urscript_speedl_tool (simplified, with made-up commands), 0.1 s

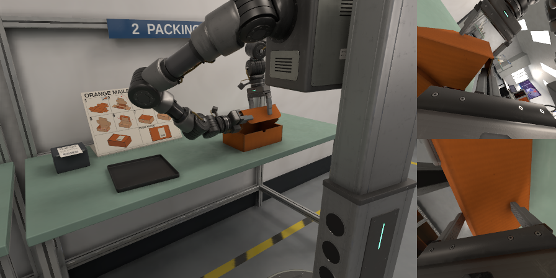R 236 289 1203, 12 98 -18, -53 22 82, 103. L 167 288 1100, 84 0 54, 39 -70 -60, 2. Base. Camera 434, -1 32 95, 100 3 0

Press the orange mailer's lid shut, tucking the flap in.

right: speedl(in_tool([0.000, 0.000, 0.000, 0.00, 0.00, 0.00]), a=5)
right: rq_move(16)
left: speedl(in_tool([0.000, 0.000, 0.000, 0.00, 0.00, 0.00]), a=5)
left: rq_move(222)
set_base([0.000, 0.000, 0.00])
